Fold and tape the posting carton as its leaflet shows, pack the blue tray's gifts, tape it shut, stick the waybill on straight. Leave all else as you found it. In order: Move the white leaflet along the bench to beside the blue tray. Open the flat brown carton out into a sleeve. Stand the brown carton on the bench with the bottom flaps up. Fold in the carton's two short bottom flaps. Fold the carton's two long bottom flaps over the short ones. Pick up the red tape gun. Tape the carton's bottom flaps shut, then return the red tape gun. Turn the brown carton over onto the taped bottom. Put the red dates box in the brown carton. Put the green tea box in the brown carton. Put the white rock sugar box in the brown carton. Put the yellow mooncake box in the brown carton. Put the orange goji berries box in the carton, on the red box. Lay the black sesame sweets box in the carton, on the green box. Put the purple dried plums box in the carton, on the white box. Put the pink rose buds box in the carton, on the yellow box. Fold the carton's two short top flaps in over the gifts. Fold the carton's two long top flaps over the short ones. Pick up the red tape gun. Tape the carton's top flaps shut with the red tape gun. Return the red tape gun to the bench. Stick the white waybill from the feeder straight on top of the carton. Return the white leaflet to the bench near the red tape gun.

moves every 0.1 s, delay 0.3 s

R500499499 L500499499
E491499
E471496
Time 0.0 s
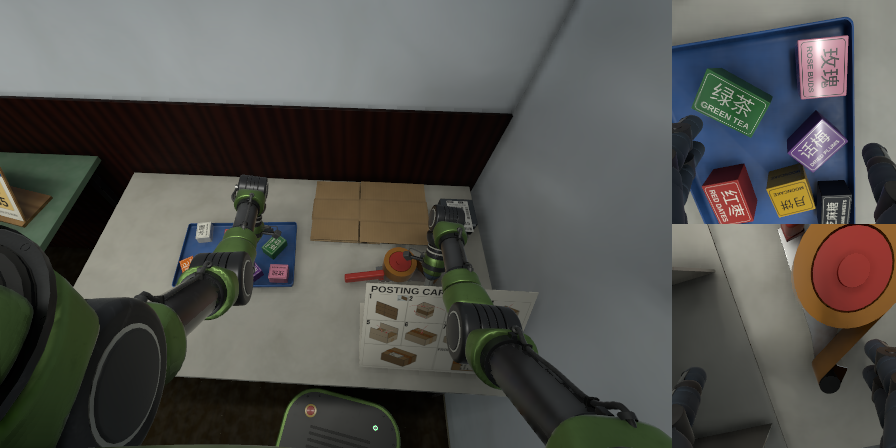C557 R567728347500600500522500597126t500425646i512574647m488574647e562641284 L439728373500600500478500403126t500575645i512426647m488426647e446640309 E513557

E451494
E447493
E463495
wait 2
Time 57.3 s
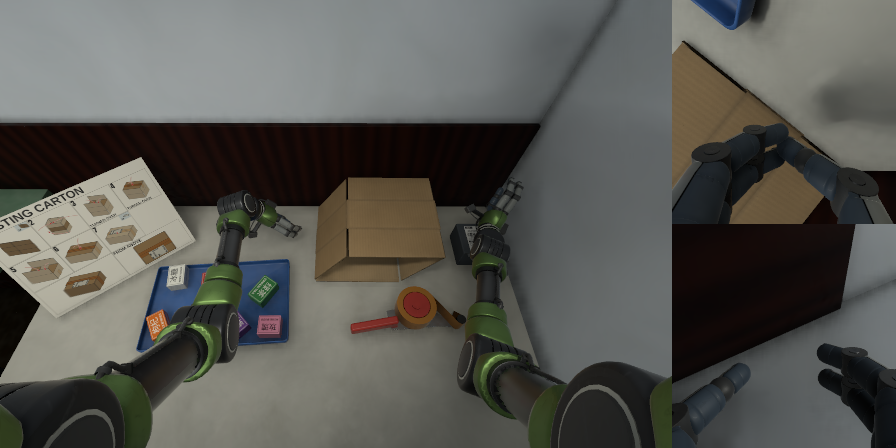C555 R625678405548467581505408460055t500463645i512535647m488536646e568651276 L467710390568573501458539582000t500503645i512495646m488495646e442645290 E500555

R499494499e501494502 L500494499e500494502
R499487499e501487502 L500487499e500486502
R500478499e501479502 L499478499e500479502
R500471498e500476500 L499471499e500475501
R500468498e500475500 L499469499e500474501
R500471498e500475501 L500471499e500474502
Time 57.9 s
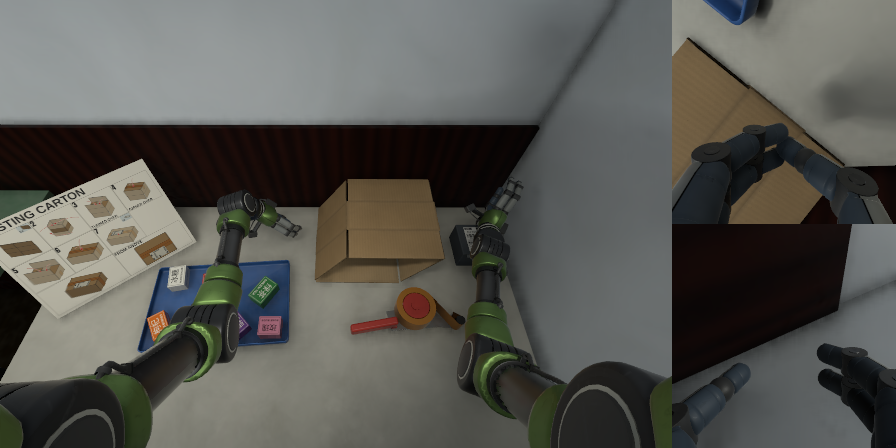C555 R625677405548468581505408460055t500463645i512535647m488536646e568652276 L467709390568573501458539582000t500503644i512495646m488494646e442646290 E500555

R500474499e501475502 L500474499e500474502
R500476499e501475502 L500476499e500475502
R500476499e501475502 L500476499e500475502
R500475499e501475502 L500475499e500475502
R499475499e501475502 L500475499e500475502
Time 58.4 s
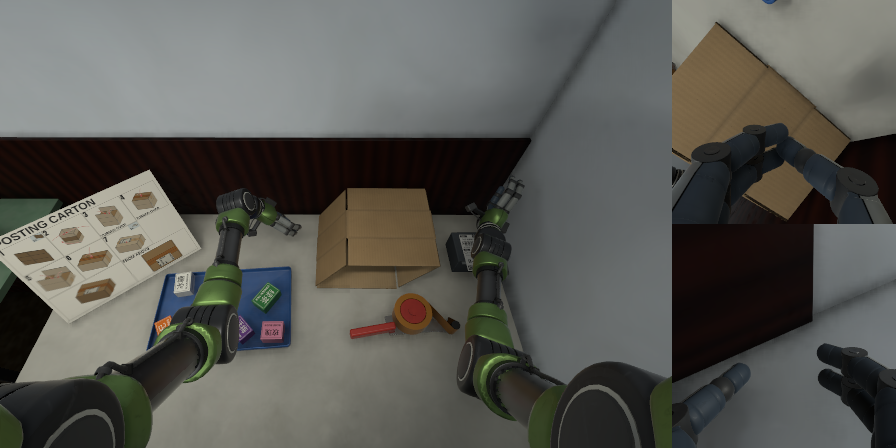C555 R625676405548467581505408460055t500463645i512535647m488536646e568652276 L467708390568573501458539582000t500503644i512495646m488494646e442647290 E500555

R499475499e501475502 L500476499e500475502
R499477499e501475503 L499477499e500475502
R500481498e502474504 L499481499e500474503
R500488499e502480504 L499488499e500480503
hold
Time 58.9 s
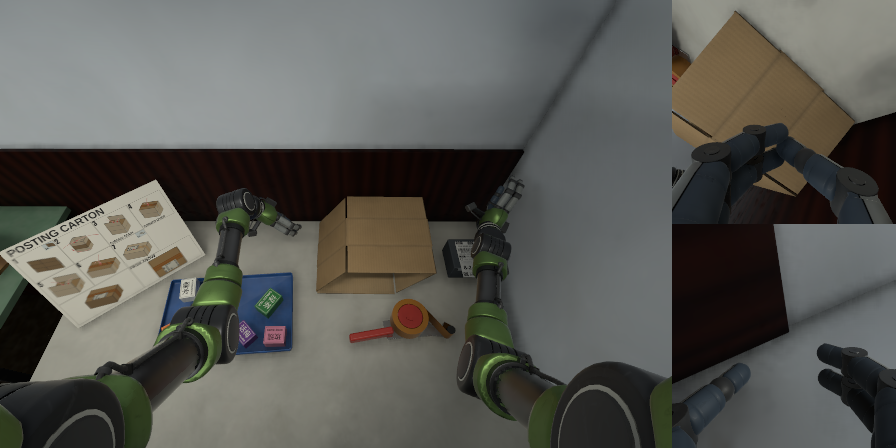C555 R625676405548467581505408460055t500463645i512535647m488536646e568652276 L467708390568573501458539582000t500503644i512495646m488494646e442646290 E500555

hold
R500498499
hold
hold
R495497495499498492500 L502501500501500502500
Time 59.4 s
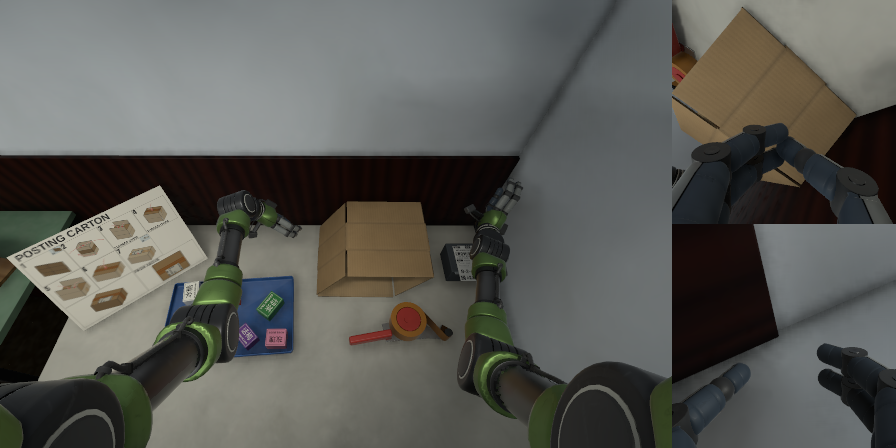C555 R625678405548468581505408460055t500463645i512535647m488536646e568651276 L467710390568573501458539582000t500503644i512495646m488494646e442645290 E500555

R490497493498496484500 L504503503501501504500t500504501i500498500m500497500
R484499490496494474500 L506507507503501507500t500516502i500486501m500486501
R481500489494493468500 L506510510505500508500t500527502i500476501m500476501
R480504489492492465500 L508513511507499509500t500529500i500480500m500480500
R480507489492492465500 L508514511508498508500i500481499m500482499
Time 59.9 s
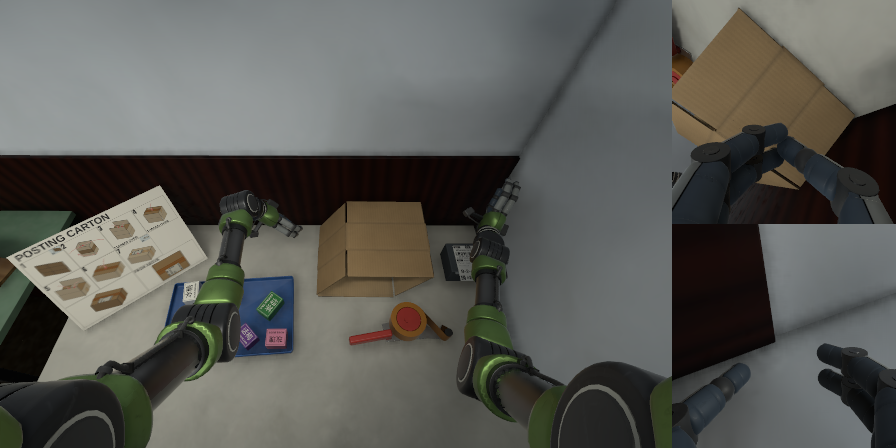C555 R622677403539462584491408463055t500463645i512535647m488536646e568652274 L468711392565576501457536583000t500508645i512491647m488491646e443645291 E500555

R481510489491492465500 L507514511510497508500
R482512489490492465500 L506514510512497507500m500493500
R484514490490493464500 L506514508513497507500i500497500
R485515491490493464500 L507513506514498506500
R487516492491492464500 L506511505514500506500
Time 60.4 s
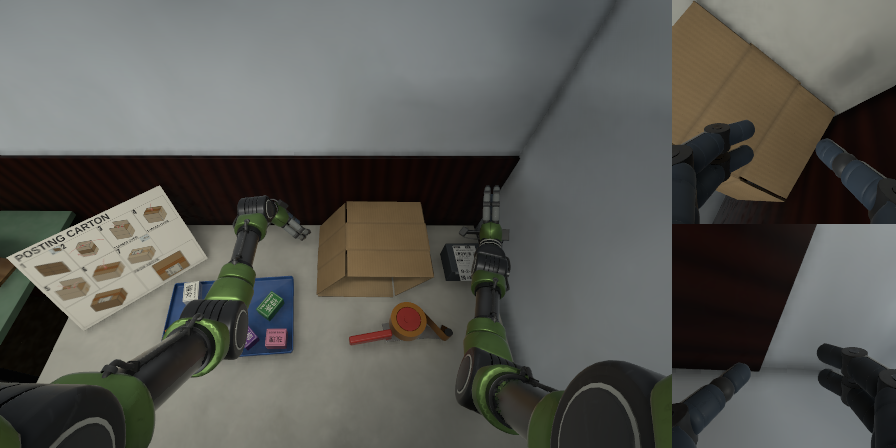C555 R613680400509461592451418470055t500463645i512535647m488536646e567653270 L471717397556582512451521585052t500536645i512466646m488466646e446644292 E500555

R488516492491492464500 L506509503515501505500
R489516492492492464500 L505507501515502505500
R490515493493492463500 L505506498515503505500
R490515493494492463500 L504505496515505506500
R491515494494491463500 L503504494515506506500
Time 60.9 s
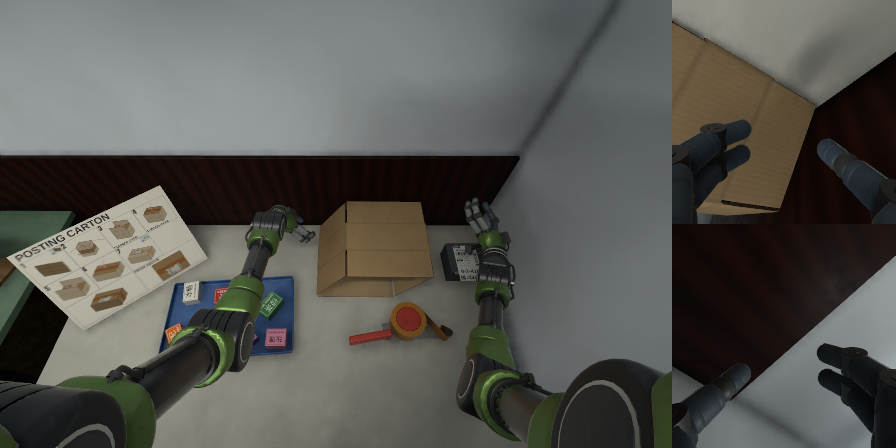C555 R605689396478481596415456472055t500463645i512535647m488536646e567654268 L474723400547582531450496586055t500537645i512465646m488465647e449647287 E500555

R492514494495491464500 L503502493515507506500
R492514495496490464500 L502502492514507506500
R491514496498489464500 L501501490513508506500
R491514496498488463500 L500501490513509507500
R490514496499488464500 L498500489513510508500
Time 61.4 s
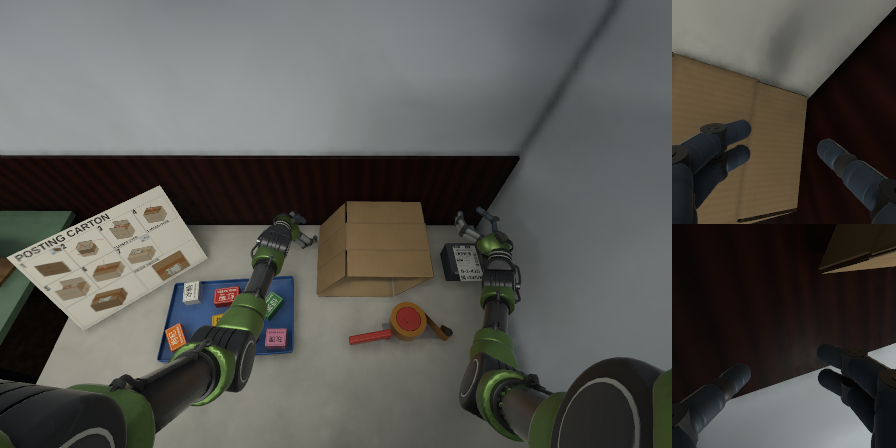C555 R601696394463505593407501462055t500463645i512535647m488536646e569653268 L475725399544578544458474587055t500537645i512465646m488465647e449650281 E500555

R489515496500487464500 L497500489513511508500
R487516497501485465500 L496500489513511508500
R485518497501484466500 L496501490513512508500
R482521496501482467500 L496501490513513508500
R479523495501481467500 L496502490513514507500
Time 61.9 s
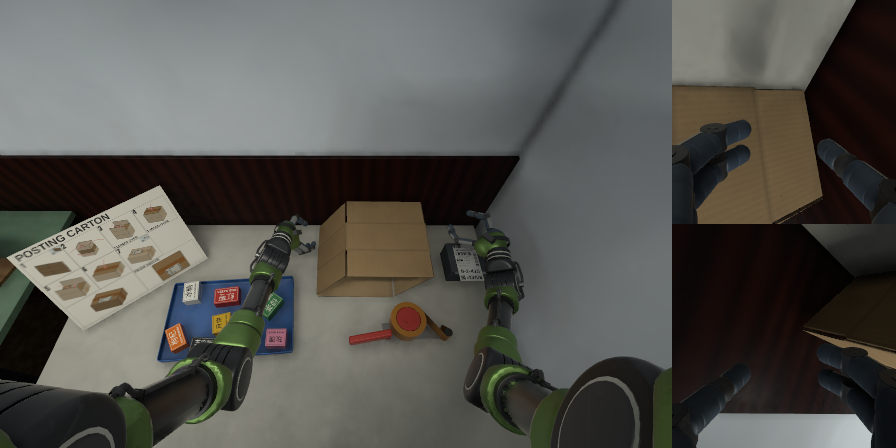C555 R597704392456531584430548446055t500463645i512535647m488536646e571652270 L475725395542574553476453585055t500537645i512465646m488465647e448652275 E500555

R475528494501479468500 L497502490513516506500
R471532492500477470500 L497502490514517504500
R471533490499478474500 L499501490512517501500
R473531489498482480500 L500500490510515499500
R481521491498488488500 L500499493506511498500
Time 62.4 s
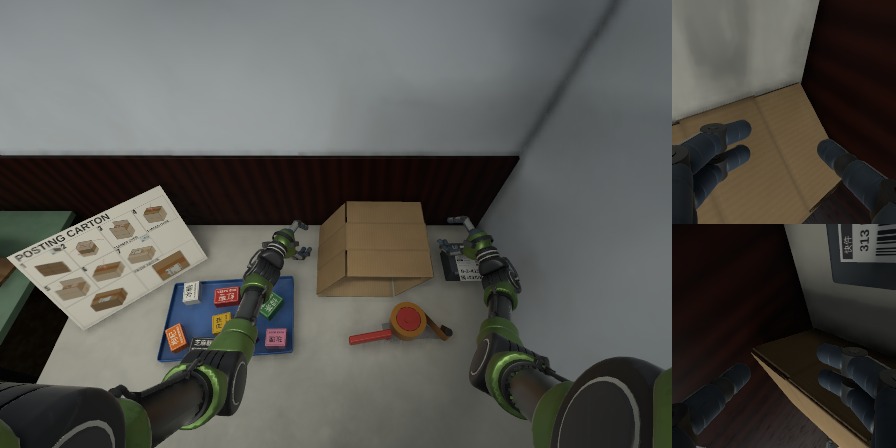C555 R588716391455553572480573434055t500463645i512535647m488536646e574650276 L474726391546567558500435576055t500537645i512465646m488465647e446653272 E500555

R491509495499494494500 L500499495
hold
hold
hold
hold
